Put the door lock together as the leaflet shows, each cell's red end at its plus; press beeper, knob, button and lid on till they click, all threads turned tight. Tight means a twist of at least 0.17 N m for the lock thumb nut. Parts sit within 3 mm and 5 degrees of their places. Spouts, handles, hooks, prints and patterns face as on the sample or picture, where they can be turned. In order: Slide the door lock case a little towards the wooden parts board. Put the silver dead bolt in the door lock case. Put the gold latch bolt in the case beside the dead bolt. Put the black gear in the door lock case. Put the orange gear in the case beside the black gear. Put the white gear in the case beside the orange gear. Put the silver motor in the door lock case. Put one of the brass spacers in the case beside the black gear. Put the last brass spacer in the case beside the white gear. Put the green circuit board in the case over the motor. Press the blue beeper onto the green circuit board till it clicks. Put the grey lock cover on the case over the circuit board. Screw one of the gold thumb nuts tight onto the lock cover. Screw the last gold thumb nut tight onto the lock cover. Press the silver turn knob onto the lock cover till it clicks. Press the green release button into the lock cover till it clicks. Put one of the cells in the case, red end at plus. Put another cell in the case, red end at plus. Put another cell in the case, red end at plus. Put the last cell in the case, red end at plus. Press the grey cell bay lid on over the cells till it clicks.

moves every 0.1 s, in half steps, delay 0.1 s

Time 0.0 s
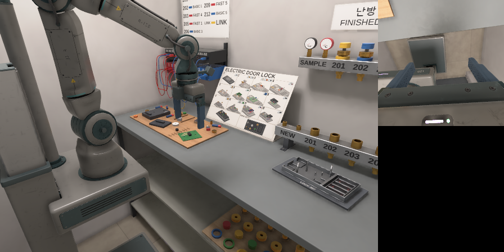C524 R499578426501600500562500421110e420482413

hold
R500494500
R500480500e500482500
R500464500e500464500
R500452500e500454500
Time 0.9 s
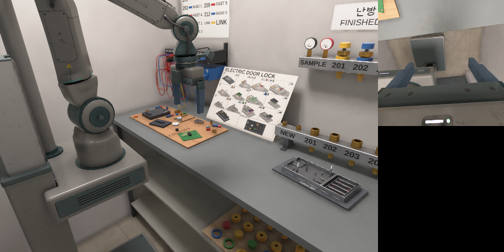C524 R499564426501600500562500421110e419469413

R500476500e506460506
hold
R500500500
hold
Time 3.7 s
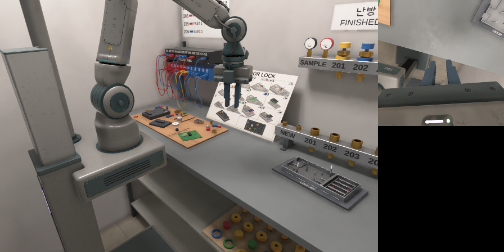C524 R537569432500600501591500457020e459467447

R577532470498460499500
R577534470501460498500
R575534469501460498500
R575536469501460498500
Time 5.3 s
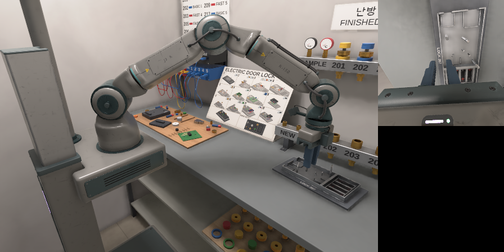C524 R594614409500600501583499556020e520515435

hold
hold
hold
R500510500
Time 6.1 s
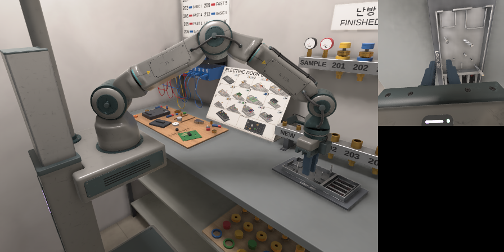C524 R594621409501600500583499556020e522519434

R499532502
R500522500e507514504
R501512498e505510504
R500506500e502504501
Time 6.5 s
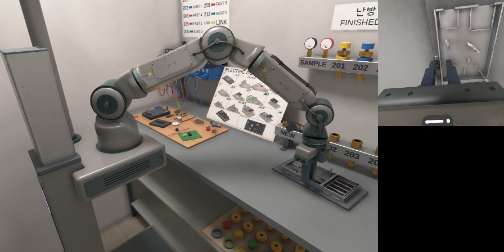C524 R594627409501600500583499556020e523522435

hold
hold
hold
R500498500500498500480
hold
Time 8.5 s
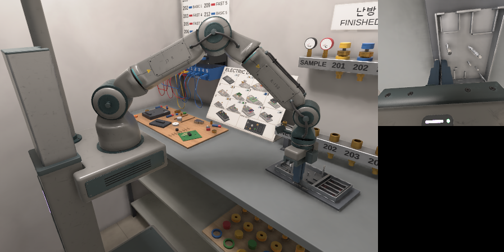C524 R586628410503600499582498557003e519513436

hold
hold
hold
hold
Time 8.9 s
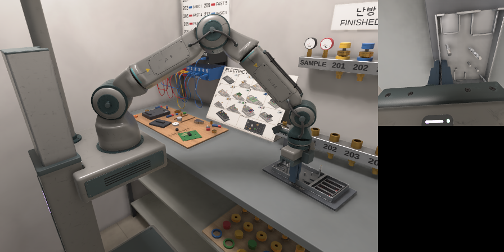C524 R584628410502600499582499557003e519513436

R478496503
R471496505
R467496506
R466496508
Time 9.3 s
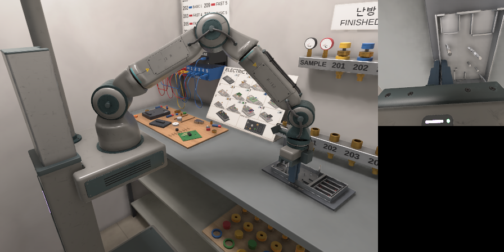C524 R583628410502600499582499557003e518512437

hold
hold
R484496505
R492496504
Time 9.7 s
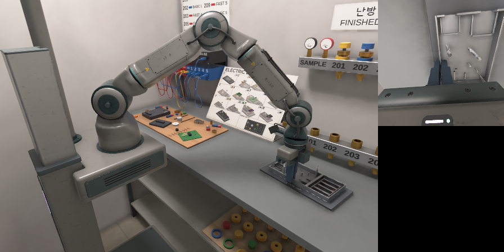C524 R581628411502600499582499557003e518511437

R495496503e503504503
Re501502503
hold
hold
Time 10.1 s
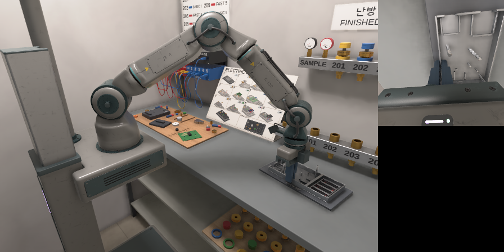C524 R581628411502600499582499557002e518512437

R498498499500500500500
hold
hold
hold
R500498500500500500540
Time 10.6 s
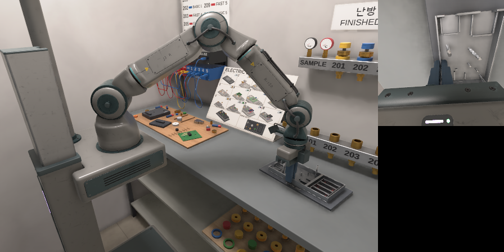C524 R581628411502600499582499557002e519512437

R500498500500500500540
R500500500500500500540
R500500500500500500522
hold
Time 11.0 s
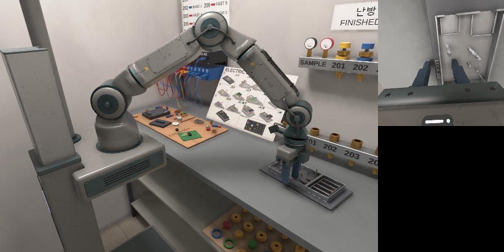C524 R581627411502600499582499557064e519512437

hold
R497490501502500501500
R497468503503500503500
R492442512501502503500
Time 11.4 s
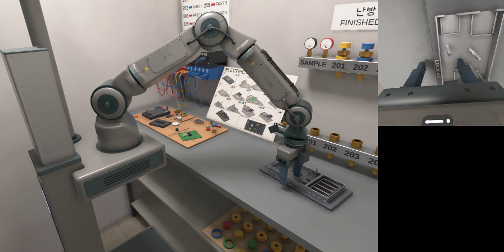C524 R581626411501600500582499557065e518510437

R481426532502508501500
R467430557503514499500
R454450578503520499500
R447468592502524501500e453452563
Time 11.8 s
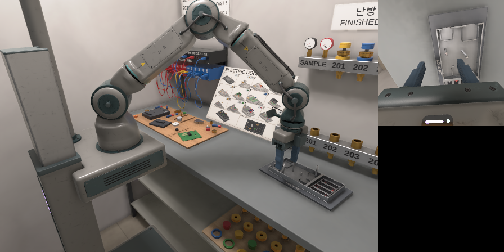C524 R576612419501600501586498551065e509498444

R446480598502526501500e452460565
R445486600503526499500e451464560
R446492598503526499500
R445492600502528501500
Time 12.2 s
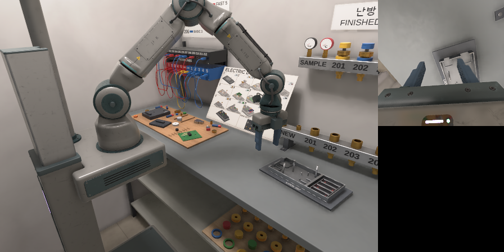C524 R566608437502600503593497536065e501492454

R445496600502528501500
R443498599503526499500
R443498599504526499500
R445498600504526501500e451488549
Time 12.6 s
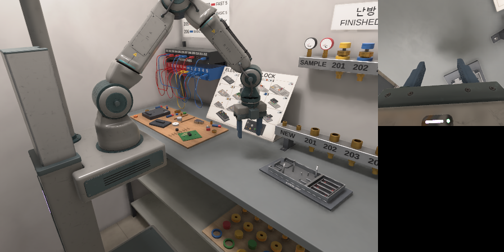C524 R555607459504600504599496517065e491486464

R446502598504526501500e452494552
R445504600504526501500
R445504600504526499500
R445506600503526499500
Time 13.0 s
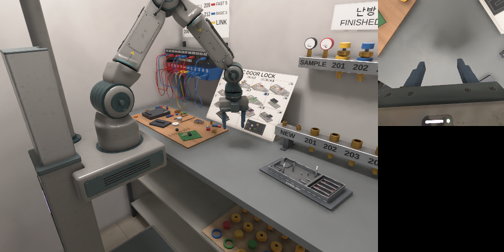C524 R542608482504600506600496495065e478484477

R445508600502526501500
R448510599504526501500
R448510599504526499500e453512550
R448510599504526499500e449516553
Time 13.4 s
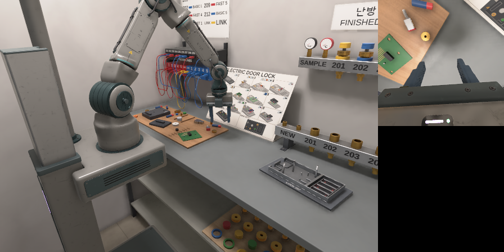C524 R531610504506600507597496476065e469486487

R445512600504526501500e450520551
R448516599504526501500e454524551
R448520599506526502500e454528551
R450524597506526500500
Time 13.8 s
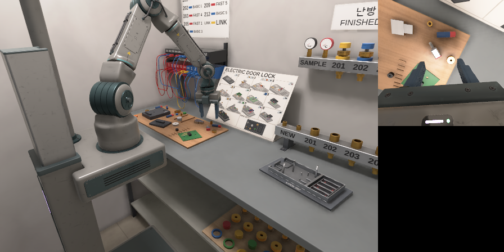C524 R519612525507599509591497458065e458491498

R454530592504524499500
R462532580504520501500
R474534555502514501500
R488526530
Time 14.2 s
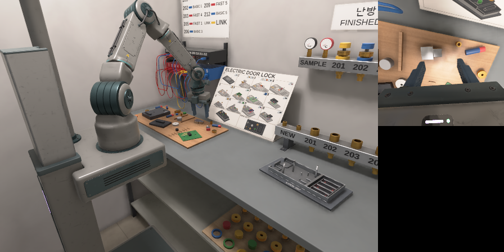C524 R510619543508599510582499443065e452498508

R496514511502502501500
hold
hold
hold
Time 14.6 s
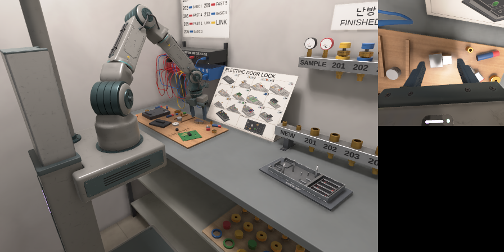C524 R509622546508599511581500442065e452500509

hold
R499516502
R499532504
R499532504
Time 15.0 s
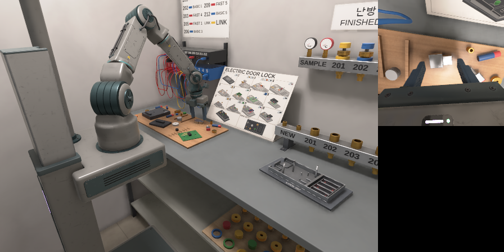C524 R509625546508599511581500442065e453501510

R502522501
R500510500
hold
R500500500
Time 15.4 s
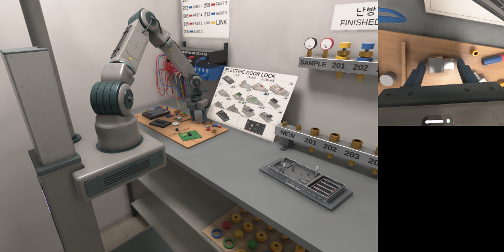C524 R509628546508599511581500442065e455503511

hold
R501500498500500500481
hold
R500500500
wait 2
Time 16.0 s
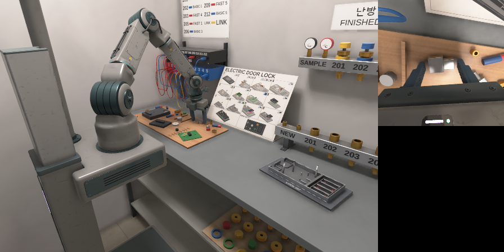C524 R509628546508599511581500442051e455503511

hold
R501498498
R502482492502504501495
R510466482501514503500
R523458459500534506500
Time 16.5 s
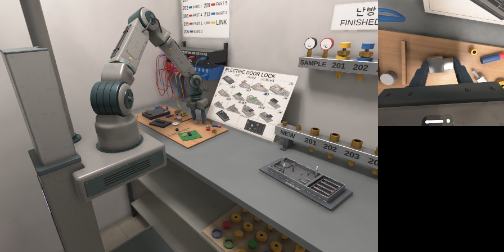C524 R510625545508599511579501438050e454501509

R535462442501550509500e500482485
R545468432501560509500e508486488
R547474431499562508500
R549482432499562508500
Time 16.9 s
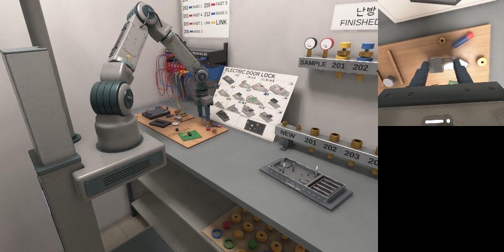C524 R518618531505599509548505412050e456498506

R548484434499562508500
R548486434499562508500
R547488433498562508500
R547490433498560506500e525514502
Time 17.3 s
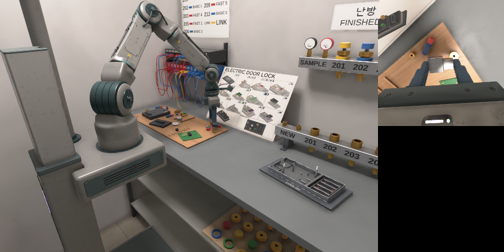C524 R528615517503600507504507400050e461498505

R548490434498562506500e526518504
R548492434498562506500
R548492434496562505500
R548492434496562505500
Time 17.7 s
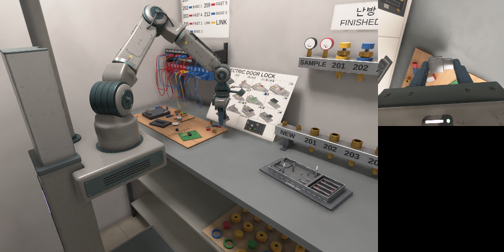C524 R538613503501600504460504409050e468502505

R548494434496562505500
R548496434497562503500e542528501
R549496432497562503500e544532499
R548496434497560503500
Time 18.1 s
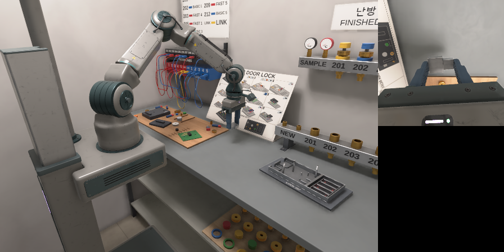C524 R549612489499600502423500436050e477507505

R548496434494560505500
R548498434495562503500
R548498434495562503500
R548500434495562503500e552540487
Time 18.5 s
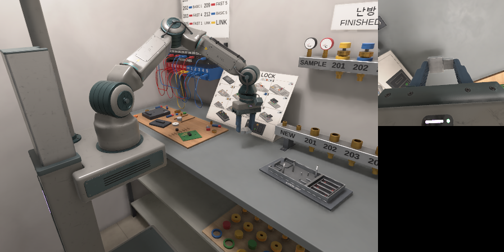C524 R559612475496600500403496476050e488514502

R548500434493562502500
R548502435494562500500
R548502434494562500500
R548504434492562499500
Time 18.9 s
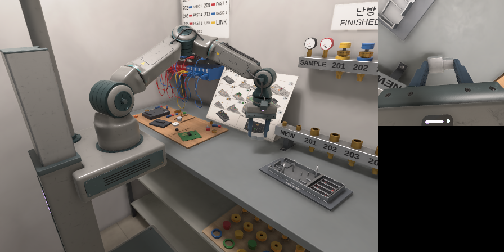C524 R569613461494600498402495521050e499522497

R550504434491562501500e552548468
R548506435492562499500
R548510434492562499500
R545514437492558499500
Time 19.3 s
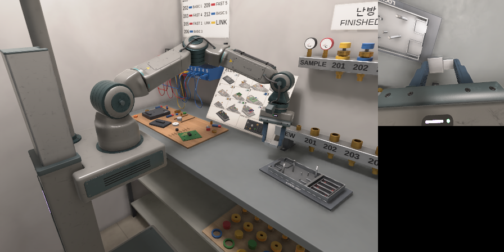C524 R579614447491599495422497562050e510532489

R541518444492552498500
R529522461494536498500
R517522478496522499500
R507514492
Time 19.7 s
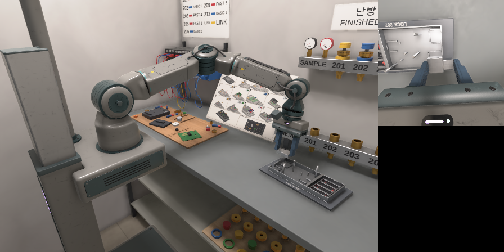C524 R586619438490599493442500582050e517539482

hold
hold
hold
hold
R499500502
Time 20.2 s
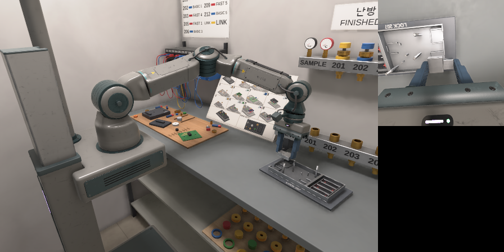C524 R586619438490599493443500582050e517539482

R499504504501500503500
R499508504
R499510502
R499510502
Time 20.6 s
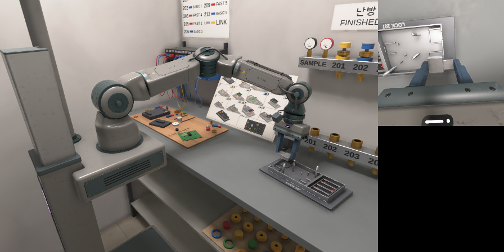C524 R586621438489599494443499582050e517540482

R500510500e501514504
R500512500e501514504
R500512500
R500510500
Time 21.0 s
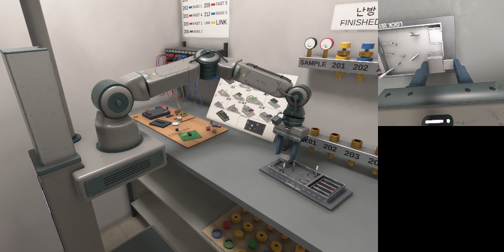C524 R586623438489599494443499582050e517542482

R500512500
R500500500
hold
hold
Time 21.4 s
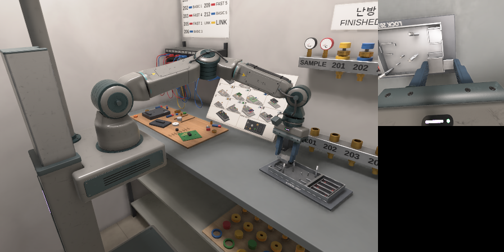C524 R586623438489599494443499582050e517542482

hold
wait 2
R500496500
R500494500
R501494498497500501500
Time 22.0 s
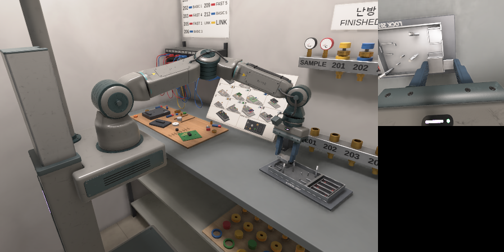C524 R586623438489599494443499582050e517542482

hold
R500498500
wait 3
R500502500
R500504500
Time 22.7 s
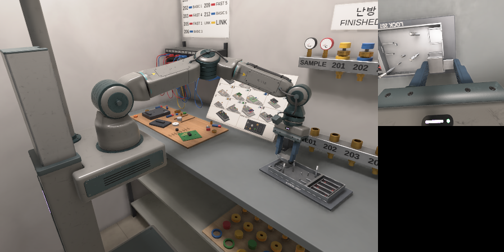C524 R586623438488599493443499582050e517542482

R500508500
R500510500
R500514500
R500500500
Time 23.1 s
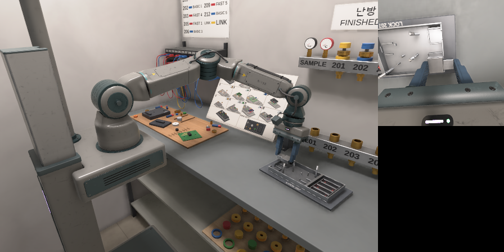C524 R586623438489599493443499582050e518542482

R500500500500500500500
hold
hold
hold
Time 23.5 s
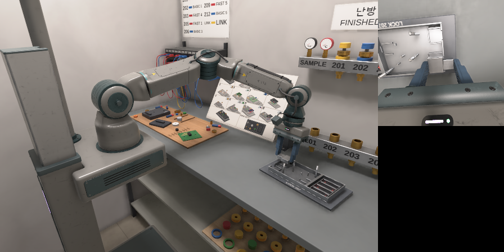C524 R586623438489599493443499582050e517542482

hold
R500498500
R500494500
hold
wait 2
